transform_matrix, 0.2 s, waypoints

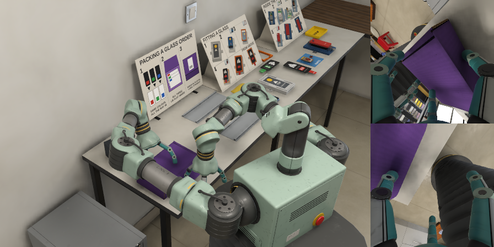R 332 63 62, 0 0 -100, -94 -35 1, 142, tips 0 -82 147, 71 41 147, -71 41 147. L 506 162 74, -49 -7 -87, 85 17 -49, 126, tips 0 73 146, 60 -35 147, -61 -35 147. Base. Camera -509 704 1134, 67 -44 -60, -55 -83 0
right matrix: 0.347 -0.938 -0.005 0.332 -0.938 -0.347 -0.003 0.063 0.001 0.006 -1.000 0.062; gripper: 0.142; thumb: 0.000 -0.082 0.147; index: 0.071 0.041 0.147; middle: -0.071 0.041 0.147
left matrix: -0.184 0.854 -0.486 0.506 0.983 0.170 -0.073 0.162 0.020 -0.491 -0.871 0.074; gripper: 0.126; thumb: 0.000 0.073 0.146; index: 0.060 -0.035 0.147; middle: -0.061 -0.035 0.147
base: 0.000 0.000 0.000

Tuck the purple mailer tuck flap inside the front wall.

right matrix: 0.346 -0.938 -0.007 0.332 -0.938 -0.346 -0.003 0.063 0.000 0.007 -1.000 0.069; thumb: 0.000 -0.092 0.142; middle: -0.071 0.041 0.146
left matrix: -0.131 0.848 -0.514 0.509 0.989 0.150 -0.003 0.159 0.075 -0.509 -0.858 0.066; gripper: 0.109; thumb: 0.000 0.061 0.148; index: 0.060 -0.034 0.147
